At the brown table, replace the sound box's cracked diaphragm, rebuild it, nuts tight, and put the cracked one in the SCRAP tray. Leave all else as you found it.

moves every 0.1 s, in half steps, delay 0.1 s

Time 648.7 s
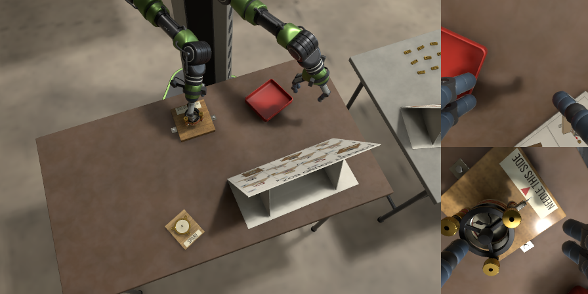C566 R481808429500600500522500598092t500445645i512554647m488554647e429743512 L584798438500600500587500451075t500547645i512455647m488455647e511743511

R444498488
R467498502
R504498511
R532498521
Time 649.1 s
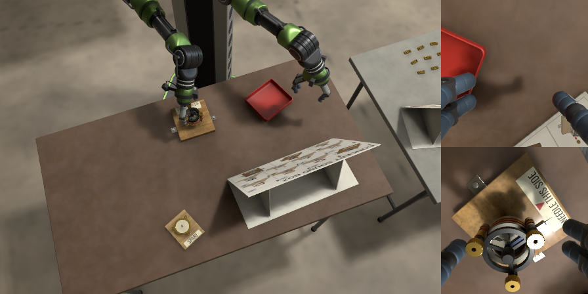C566 R474808427501600500522499598093t500444645i512554647m488554647e427743513 L584798439500600500587500451075t500547645i512455647m488455647e511742511

R536498533
R512500544t500503501
R486500548t500505501
R479500538t500506501
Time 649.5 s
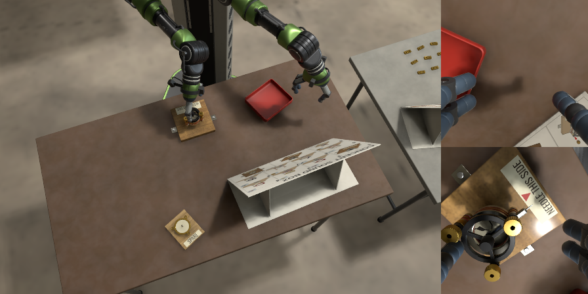C566 R479808432501600500522500598096t500441645i512554647m488554647e427743514 L585798438500600500587500451075t500547645i512455647m488455647e511743511

R487500519t500505501
R515500489
R539498465t500499500
R524500457
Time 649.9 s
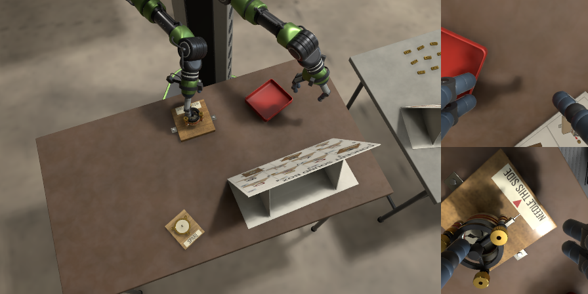C566 R478808434501600500522500598091t500447646i512554647m488554647e425744517 L584798439500600500587500451075t500547645i512455647m488455647e511742512

R492500461
R458500473
R444498488t500499500
R467498502
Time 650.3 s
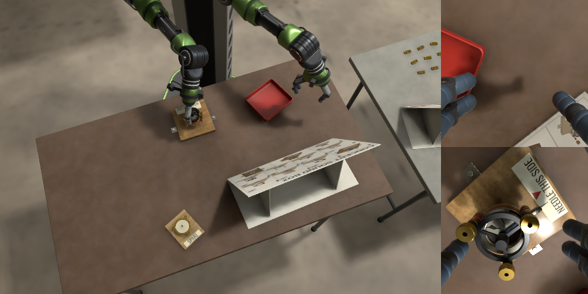C566 R476808426500600501522499598092t500445646i512554647m488554647e427743512 L585798438500600500587500451075t500547645i512455647m488455647e511743511

R504498511
R532498521
R536498533
R512500544t500504500
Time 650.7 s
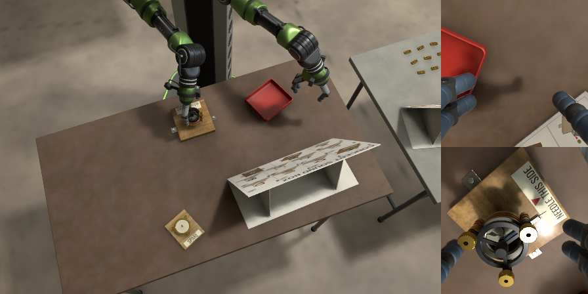C566 R478808429501600500522500598096t500441645i512554647m488554647e427743513 L584798438500600500587500451075t500547645i512455647m488455647e511743511

R484498549
R478494536t500503500
R487490519t500501500
R501482502t500499500
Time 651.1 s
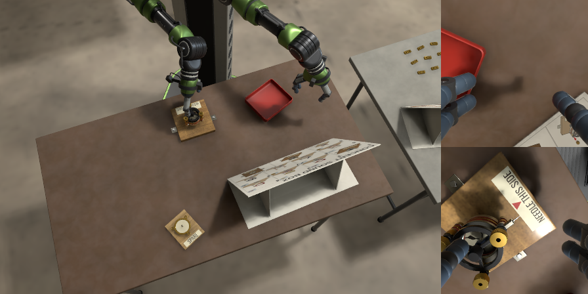C566 R476807435500600500522500598092t500446645i512554647m488554647e424744518 L585798439500600500587500451075t500547645i512455647m488455647e511742511

R503480497
R503484497
hold
hold
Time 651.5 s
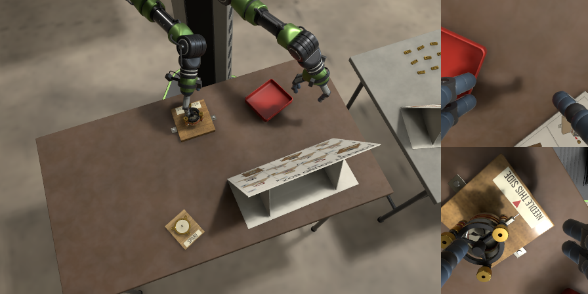C566 R477805435500600500522500598092t500445645i512554647m488554647e424744517 L585798438500600500587500451075t500547645i512455647m488455647e511743511

hold
hold
R496498495500508500500t500505500i500496500m500496500
R494496489500518500500t500512500i500488500m500488500
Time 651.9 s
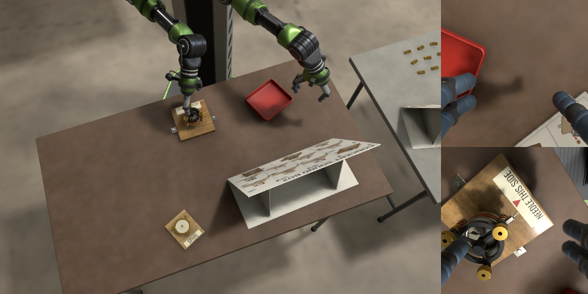C566 R477804435500600500522500597092t500445645i512554647m488554647e424744517 L585798439500600500587500451075t500547645i512455647m488455647e511743511

R494496481500530500500t500512500i500488500m500488500
R491498480500540500500t500512500i500488500m500488500
R492500475500544500500t500512500i500488500m500488500
R490500476498546501500t500512500i500488500m500488500
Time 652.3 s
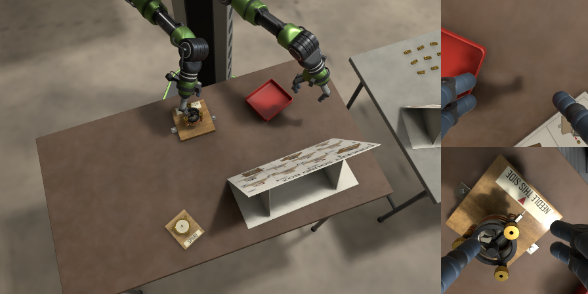C566 R476804431501600500544499590061t500461645i512539647m488539647e428743513 L585798438500600500587500451075t500547645i512455647m488455647e511743511

R490498474498546501500t500512500i500488500m500488500
R490498474500546500500t500512500i500488500m500488500
R490498474500546500500t500512500i500488500m500488500
R490498476501546502500t500503500i500498500m500498500
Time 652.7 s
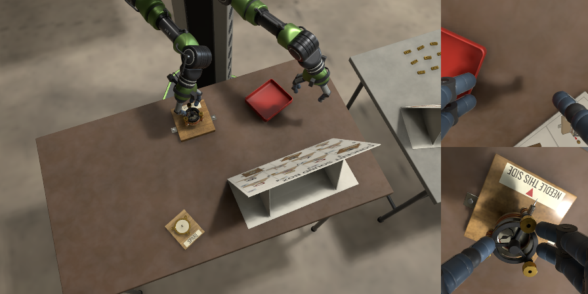C566 R474804425501600500568500574032t500476646i512525647m488525647e432741506 L585798439500600500587500451075t500547645i512455647m488455647e511743511

R490498476501544502500t500513496i500490498m500490498
R492498473500544500500t500502500i500497500m500497500
R492498473500546500500t500512496i500490497m500490497
R490498476500544500500t500498502i500499501m500499501
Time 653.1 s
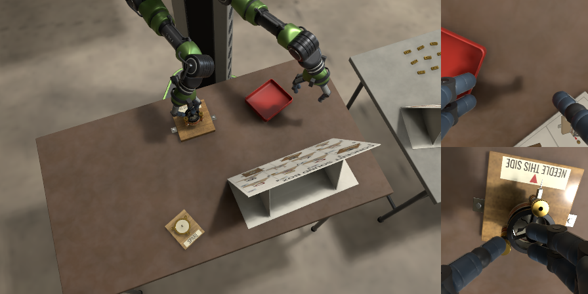C566 R473804421500600500583500555020t500483644i512519646m488519646e436739501 L585798438500600500587500451075t500547645i512455647m488455647e511743511

R491498480500538500500t500505499i500495499m500495499
R493500485500530500500t500495502i500502501m500502501
R495506491500518500500
R497516499i500502501m500502501
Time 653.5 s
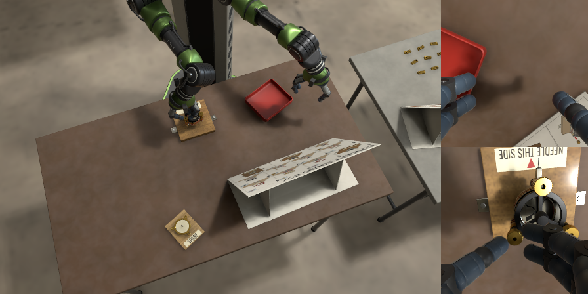C566 R472804417500600500594500535015t500484644i512516646m488516646e439736494 L585798438500600500587500451075t500547645i512455647m488455647e511742511

R498518501
R499516503
R499510503
hold
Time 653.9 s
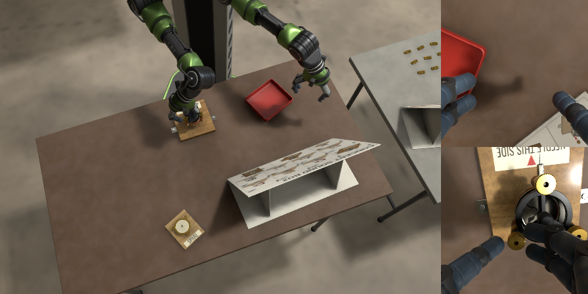C566 R472807417500600500594500533019t500481645i512517646m488518646e440735493 L585798439500600500587500451075t500547645i512455647m488455647e511742511

hold
Ri500502500
Ri500502501
Rt500503500i500498501m500496500
Rt500504500i500497501
Rt500504500i500496500m500495500
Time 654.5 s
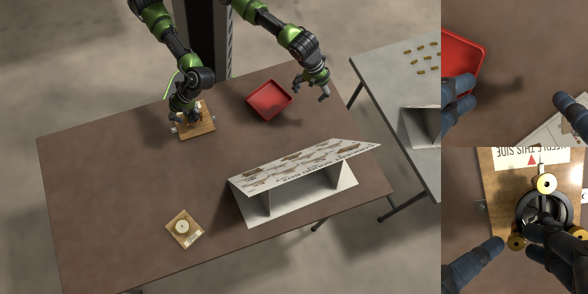C566 R472808417500600500594500533018t500482645i512516646m488517646e440735493 L585798438500600500587500451075t500547645i512455647m488455647e511742511

Rt500504500i500495500m500495500
Rt500504500i500495500m500495500
Rt500504500i500495500m500495500
Rt500499500i500501500m500498500
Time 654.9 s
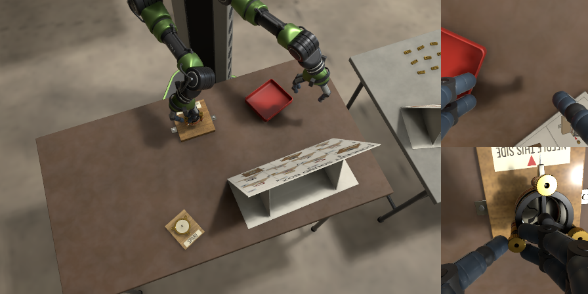C566 R472808417500600500594500533008t500486646i512511647m488511647e440735493 L585798439500600500587500451075t500547645i512455647m488455647e511742511

Rt500503499i500497499m500498499
Rt500507497i500495498m500496498
Rt500509496i500494497m500495497
R499498503500498500500t500508497i500493498m500494498
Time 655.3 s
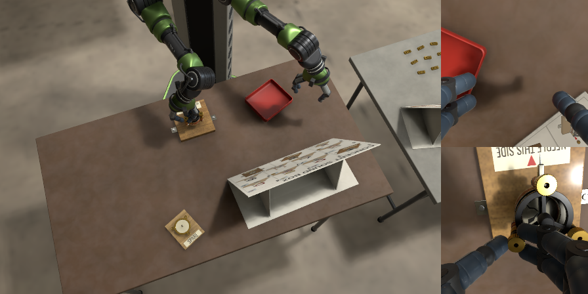C566 R472808417500600500594500533007t500487645i512511647m488510647e440735493 L585798439500600500587500451075t500547645i512455647m488455647e511743511

R497498503500486500500
R497498503500472500500i500493498
R499498503500462500500i500493497
R498498501498458501500
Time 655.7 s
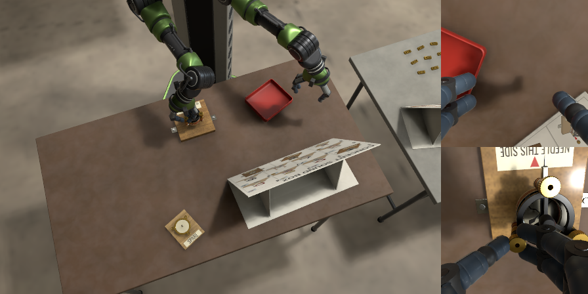C566 R471808417500600500590500543006t500488645i512511647m488510647e439736495 L585798438500600500587500451075t500547645i512455647m488455647e511743511

R498498501498458501500
R498498501500458500500
R499498503500458500500
R499498503499458498500
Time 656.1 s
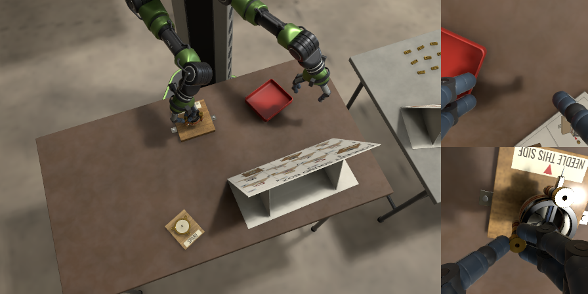C566 R471808417500600500578500563006t500488645i512511647m488510647e437738498 L585798439500600500587500451075t500547645i512455647m488455647e511742511

R498496501497458499500
R498498501499462498500
R499496503500474500500
R499494503
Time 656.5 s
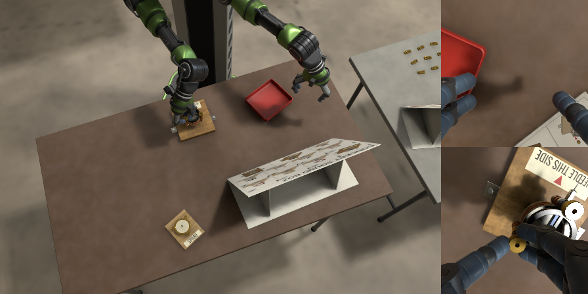C566 R472808417500600500559500580006t500488645i512511647m488510647e434740501 L585798439500600500587500451075t500547645i512455647m488455647e511743511

R499492503
R499490503
R499488503
R499484503
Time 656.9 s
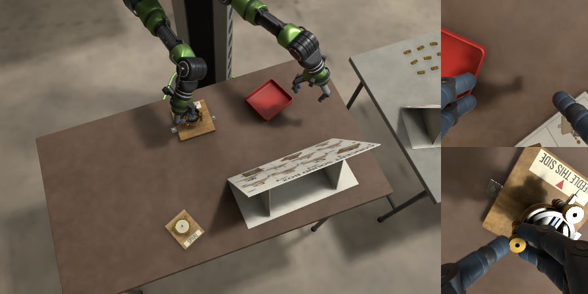C566 R471806417500600501555499583006t500488645i512511647m488510647e433740502 L585798438500600500587500451075t500547645i512455647m488455647e511743511

R499482503
R499480503
R499484503
hold
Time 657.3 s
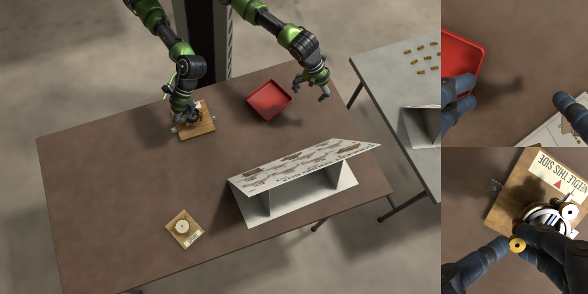C566 R471803417500600500555500583006t500488645i512511647m488510647e433740503 L585798439500600500587500451075t500547645i512455647m488455647e511743511

hold
hold
R489500499
R479500498498502501500
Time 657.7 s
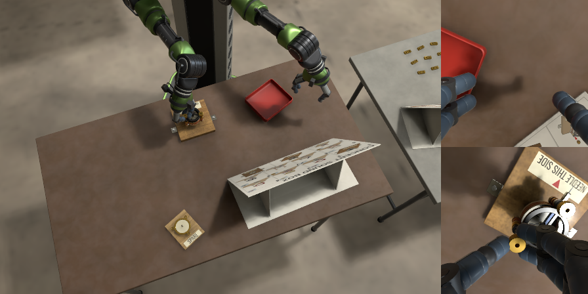C566 R471803417500600501555499583006t500488645i512511647m488510647e433740503 L585798439500600500587500451075t500547645i512455647m488455647e511743511

R458498494498506501500
R443498493500510500500
R423498489500514500500
R412502486500516500500
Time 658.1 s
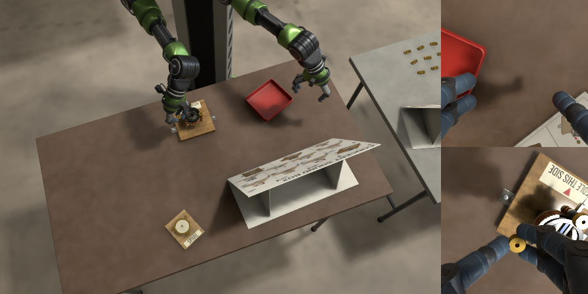C566 R462803415500600500559500580006t500488645i512511647m488510647e430741504 L585798439500600500587500451075t500547645i512455647m488455647e511743511

R414510485498516501500
R425524488500516500500
R448548494500516500500
R470568497500518500500
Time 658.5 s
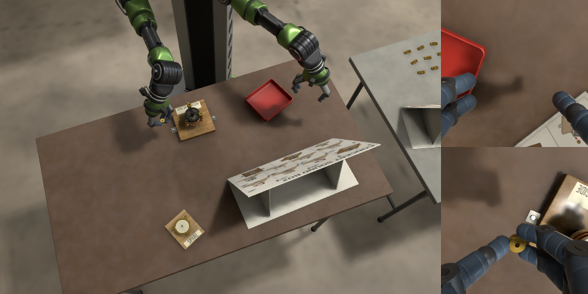C566 R449806412500600500566499575006t500488645i512511647m488510647e427741504 L585798439500600500587500451075t500547645i512455647m488455647e511743511

R487582500498516501500
R496584501498516501500
R499574503498512501500
R499560503500510500500
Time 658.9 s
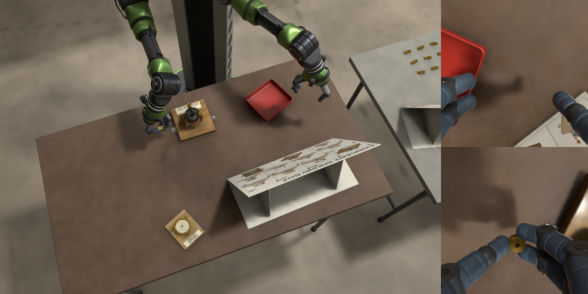C566 R447820412500600500574500568006t500488645i512511647m488510647e427740501 L585798439500600500587500451075t500547645i512455647m488455647e511743511

R499540503
R499526503
R499518503
R501514502
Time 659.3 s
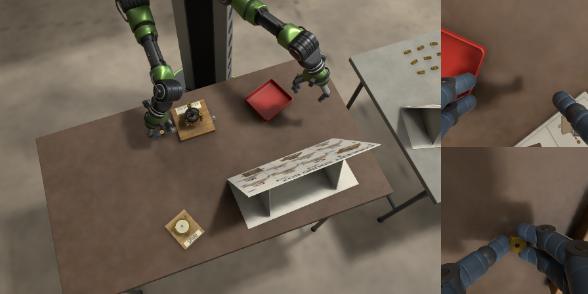C566 R447828412500600500576500565006t500488645i512511647m488510647e429739497 L585798438500600500587500451075t500547645i512455647m488455647e511742511

hold
hold
hold
R499502503500502500500t500504498i500495498m500495498
Rt500501499i500498499m500498499
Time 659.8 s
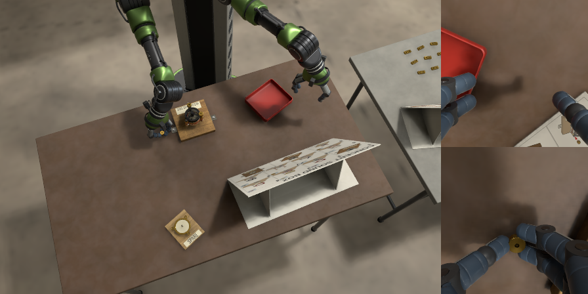C566 R447829412500600500576500565006t500488645i512510646m488510647e429739496 L585798439500600500587500451075t500547645i512455647m488455647e511742511

Rt500499500i500501500m500501500
Rt500498500i500502500m500503500
Rt500497500i500504500m500504500
Rt500496500i500505500m500505500
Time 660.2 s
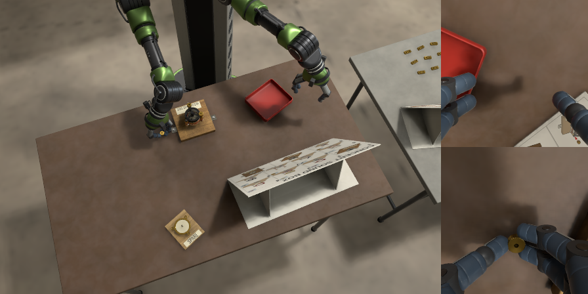C566 R447829412500600500576500565009t500486645i512511646m488511646e430739496 L585798438500600500587500451075t500547645i512455647m488455647e511743511

Rt500489500i500512500m500512500
Rt500488501i500513501m500513501
Rt500489501i500512501m500512501
Rt500492501m500508500
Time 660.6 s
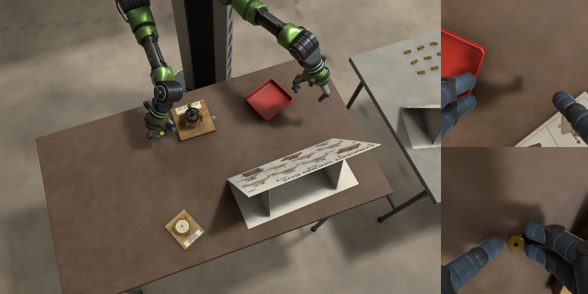C566 R447829412500600500576500565025t500478645i512520646m488520646e430739496 L585798439500600500587500451075t500547645i512455647m488455647e511743511

R497500505t500499500i500503500m500503500
R497490505t500503500i500497500m500497500
R497478505t500508499i500494499m500492499
R499452503500504500500t500508498i500493499m500492499
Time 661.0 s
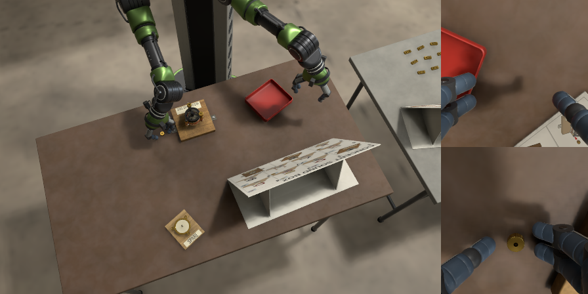C566 R447829412500600500576500565035t500473645i512525646m488526646e429739497 L585798439500600500587500451075t500547645i512455647m488455647e511743511

R501430502500510500500t500507498i500494499m500494499
R501410502500516500500t500498501i500501501m500502501
R501402504500518500500i500503501
R509410510500520500500
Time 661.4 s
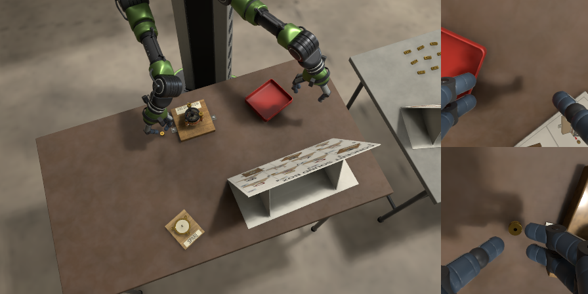C566 R447818412500600500580500561021t500481644i512519646m488519646e428740500 L585798439500600500587500451075t500547645i512455647m488455647e511743511

R523428520500520500500
R545454536502520499500
R564476549502520499500
R580490561500520500500
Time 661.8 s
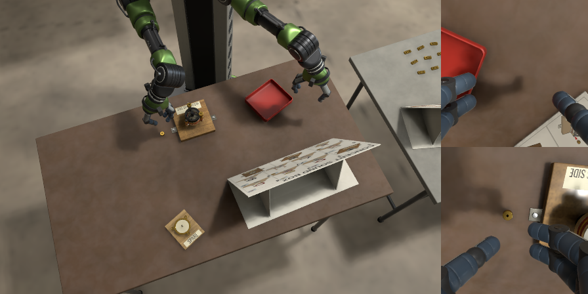C566 R451804415500600500586500550028t500477645i512522647m488522647e429740502 L585798439500600500587500451075t500547645i512455647m488455647e511743511

R588498566500520500500
R583500564500520500500
R572500555502516499500
R551500543502512499500
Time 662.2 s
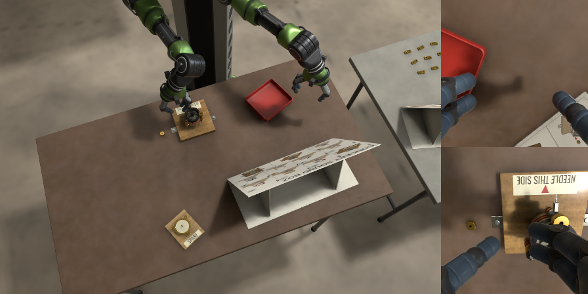C566 R468803427500600499593500538028t500477645i512522647m488522647e434740504 L585798439500600500587500451075t500547645i512455647m488455647e511743511

R534500529502508499500
R517500515
hold
hold
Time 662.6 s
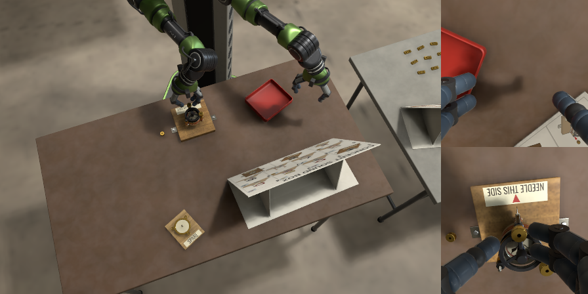C566 R474803431500600500594500534028t500477645i512522647m488522647e436740504 L585798438500600500587500451075t500547645i512455647m488455647e511743511

hold
R497500503t500504500i500496500m500496500
R499504503t500503499i500498499m500497499
R499508503t500503500i500497500m500497500
R499510503t500502500i500498500m500498500
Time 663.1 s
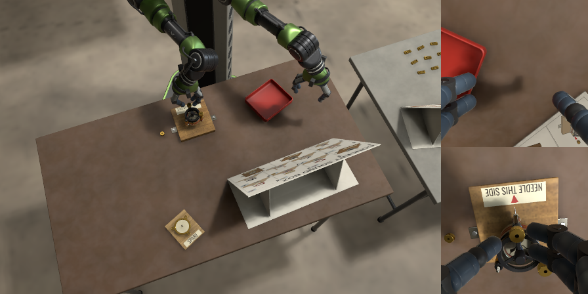C566 R474804431500600500594500534023t500479645i512520646m488520647e436740504 L585798438500600500587500451075t500547645i512455647m488455647e511743511

R499512503t500505499i500496499m500496499
R499514503t500501500i500499500m500499500
R499514503t500499500
R499512504t500498501
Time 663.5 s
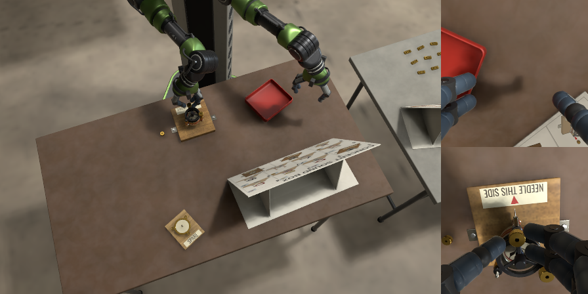C566 R474806431500600500594500534017t500483645i512517646m488517646e436740503 L585798438500600500587500451075t500547645i512455647m488455647e511743511

hold
hold
hold
Rt500504500i500497500m500496500
Rt500505500i500496500
